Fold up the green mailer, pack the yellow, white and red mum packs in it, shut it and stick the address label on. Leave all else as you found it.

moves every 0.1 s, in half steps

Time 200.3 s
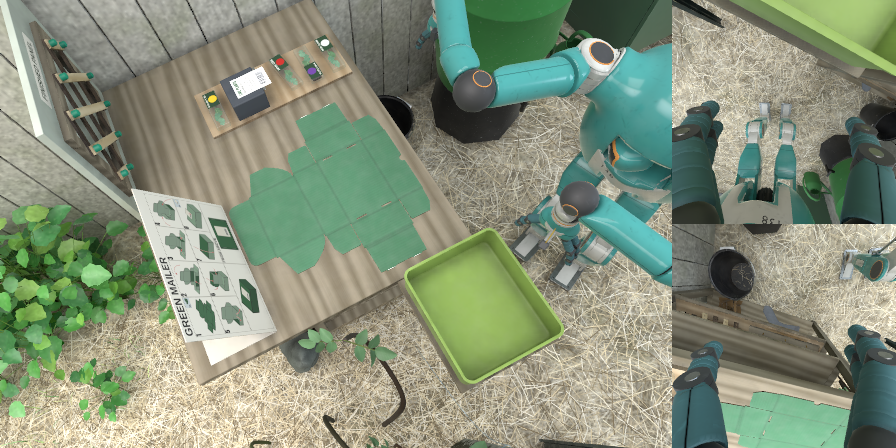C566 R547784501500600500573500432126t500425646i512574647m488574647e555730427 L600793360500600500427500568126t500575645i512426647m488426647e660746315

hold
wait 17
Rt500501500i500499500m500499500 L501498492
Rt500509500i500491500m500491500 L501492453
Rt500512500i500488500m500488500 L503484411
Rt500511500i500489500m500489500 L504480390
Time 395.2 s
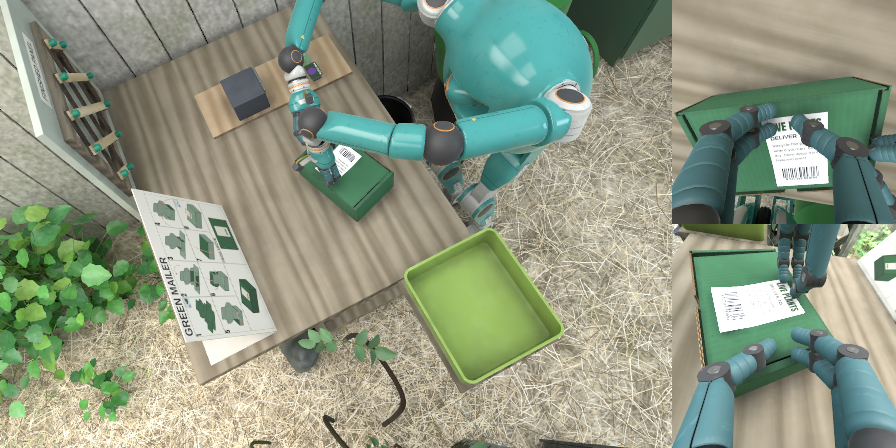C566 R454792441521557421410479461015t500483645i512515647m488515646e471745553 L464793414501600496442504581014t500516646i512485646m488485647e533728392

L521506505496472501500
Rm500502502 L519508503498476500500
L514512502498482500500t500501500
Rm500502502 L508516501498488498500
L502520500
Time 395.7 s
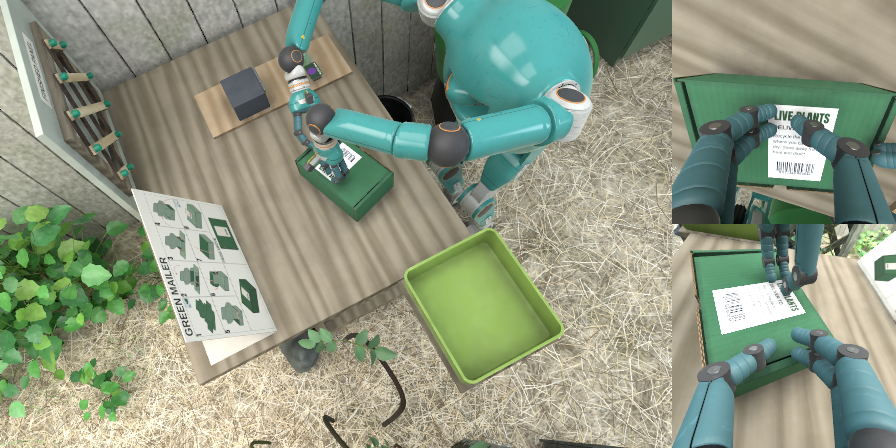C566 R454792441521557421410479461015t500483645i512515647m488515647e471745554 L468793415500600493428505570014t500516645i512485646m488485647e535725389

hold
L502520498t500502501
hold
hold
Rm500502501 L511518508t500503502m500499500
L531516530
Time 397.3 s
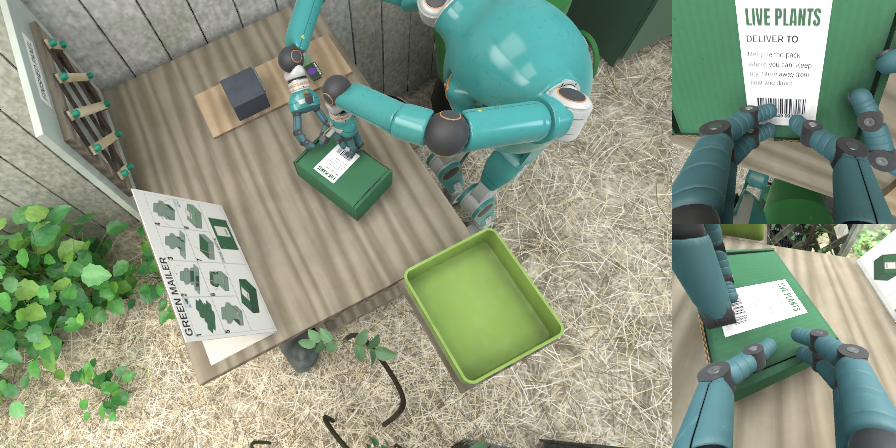C566 R454792441520557421410479462018t500483645i512515647m488521648e472745554 L477794435501600494429505570012t500514645i512485646m488485647e535721394

L459510468t500509503
Rm500496499 L459510457t500509503
Rm500495499 L459510456
Rm500493499 L459510457498500498500
Rm500492498 L459512457
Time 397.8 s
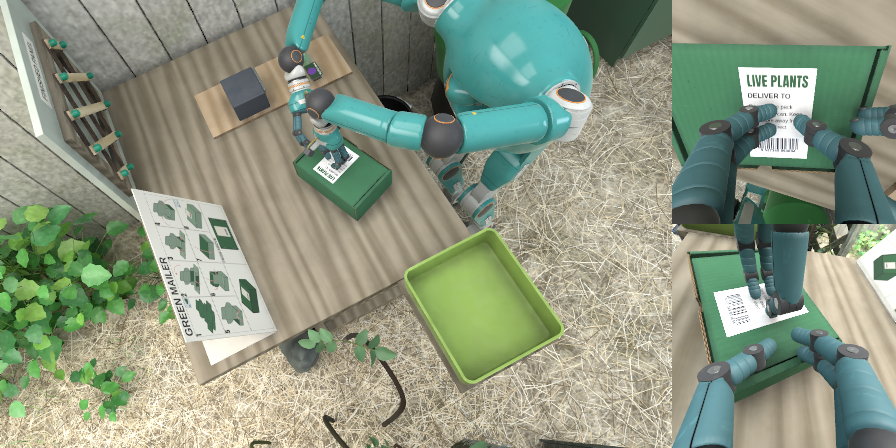C566 R454792441520557421410479462018t500483645i512515647m488521648e472745554 L467793425501600494429505570017t500519646i512485646m488485647e533726395

Rm500491498 L459512457t500504502
Rm500490498 L466512465
Rm500490498 Lt500503502
Rm500489497 Lt500502501
Rm500488497 L497514494
Lt500502501
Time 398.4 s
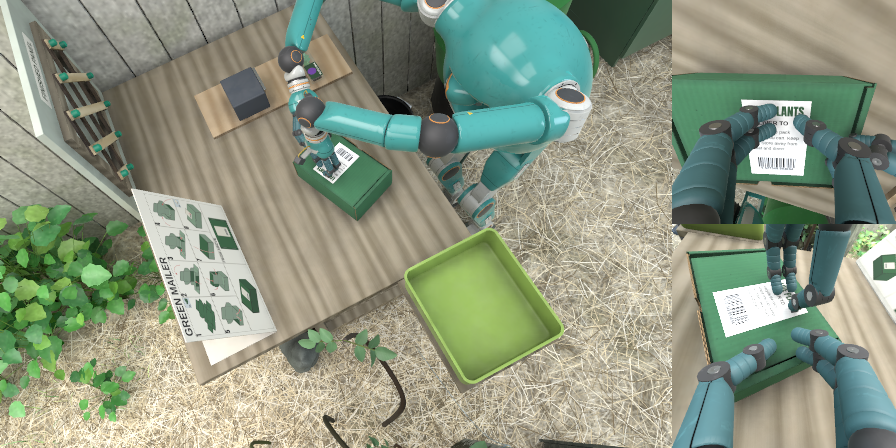C566 R454792441520557421410479462017t500483645i512515647m488520648e471745554 L462793421501600494429505570017t500519646i512485646m488485647e531729398

R497506507m500487497 L504500489t500501501
R488484516505500495500m500486496 L519478479498500500500
R481466525511502492500t500491500i500509500m500497497 L538460470501502504500t500509500i500491500m500491500
R482456531519504491500t500483500i500517500m500516500 L559454463506502511500t500515499i500483500m500483500
R485458535525506490500t500476500i500525500m500529502 L578460456508502515500t500521498i500475500m500476500
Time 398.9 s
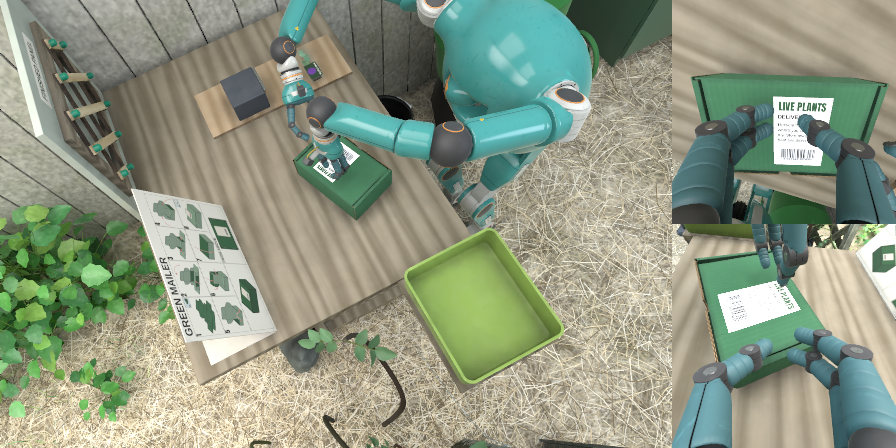C566 R450786446522562425409486462024t500476646i512522647m488513645e472741555 L470786415497600495429501570031t500526647i512479647m488478647e539721384

R483460537529508490500t500473500i500528500m500535502 L592462450509502517500t500524499i500472500m500473500
R480460541532508487500t500472500i500529500m500535501 L601460447511502519500t500526499i500471500m500471500
R480458543536508487500t500471500i500529500m500531500 L607458446511502519500t500528500i500472500m500471500e633466401
R480458543536508487500t500474500i500523500m500527500 L611458443511502519500t500528499i500476500m500475500
R480456545536508487500t500483500i500516500e494472471 L613458441511504521500t500520499
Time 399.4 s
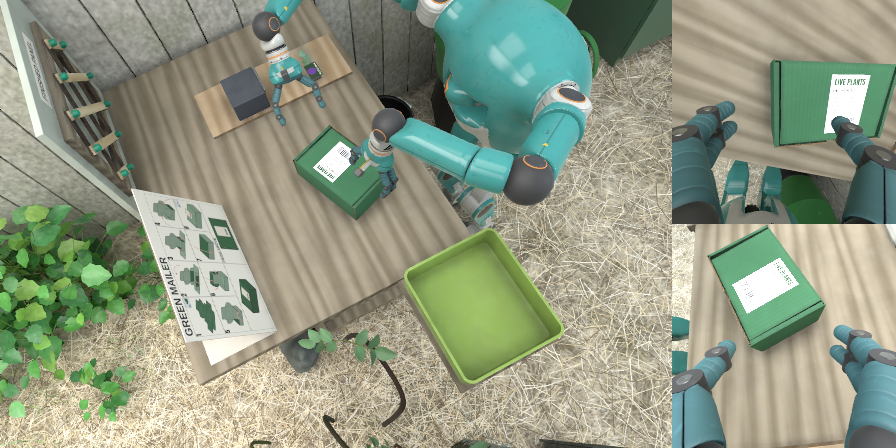C566 R445774458525579445405508468110t500435646i512563648m488562647e472733551 L497774400477597504432481570111t500565646i512438647m488437648e573711356

R482460541532508487500i500511499m500512499e496472472 L601462445509504519500t500510499i500488499m500489499
R489476524521504491500t500496499 L562478467505502509500
L521494489502500502500
hold
hold
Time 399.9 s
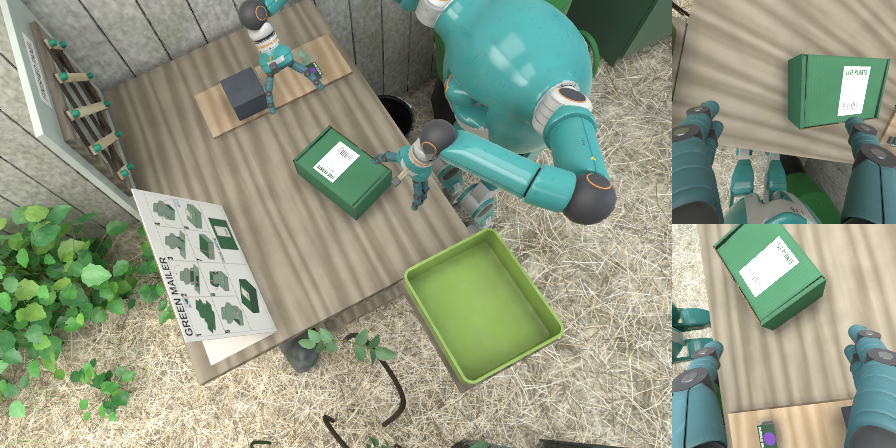C566 R443769464529585457405519474126t500425645i512574647m488574647e471730547 L511768393468594509435471570126t500575645i512426646m488426647e594712348

hold
hold
R502502500 L500502500
hold
R500502500
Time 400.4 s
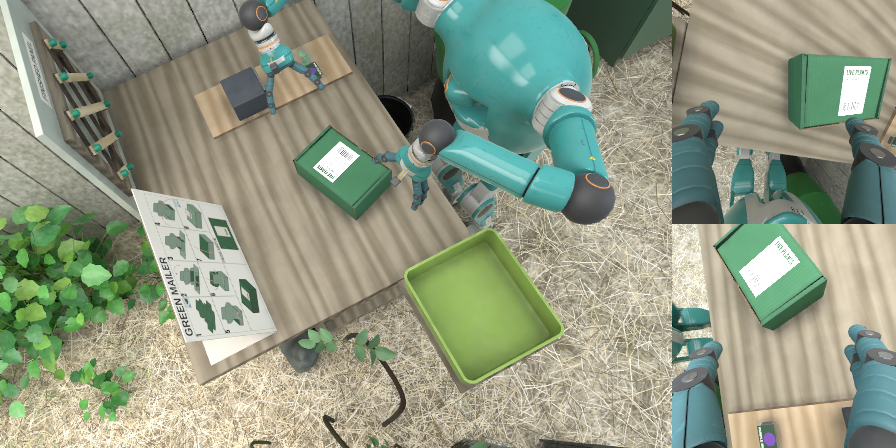C566 R443769464529585457405519474126t500425645i512574647m488574647e472730547 L511768393469594509435472570126t500575645i512426646m488426647e594712348

hold
hold
hold
hold
hold
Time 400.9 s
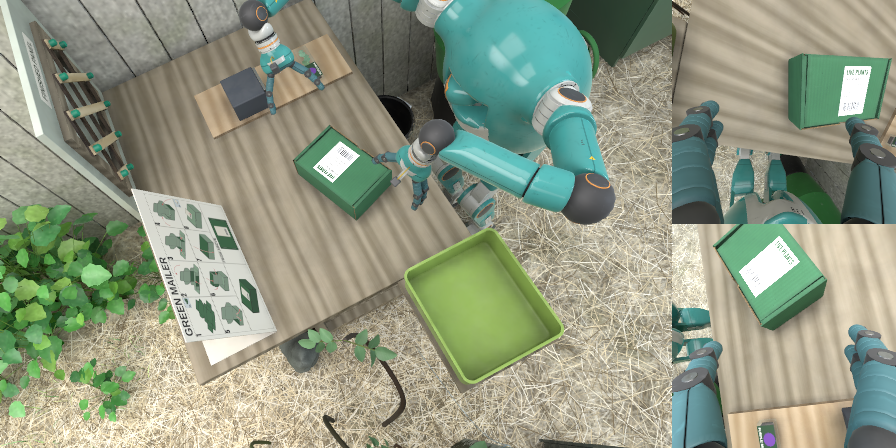C566 R443769464529585457405519474126t500425645i512574647m488574647e471730547 L511768393469594509435472570126t500575645i512426646m488426647e593712348

hold
hold
hold
hold
hold
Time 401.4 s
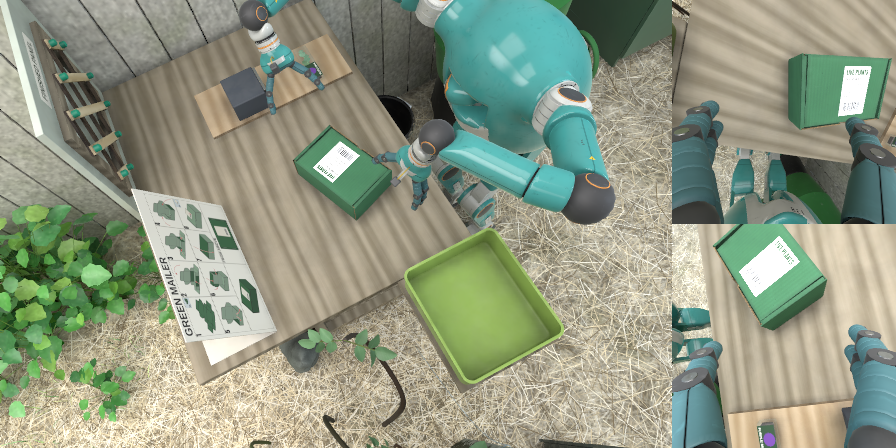C566 R443769464529585457405519474126t500425645i512574647m488574647e471730547 L511768393469594509435472570126t500575645i512426646m488426647e593712348

done
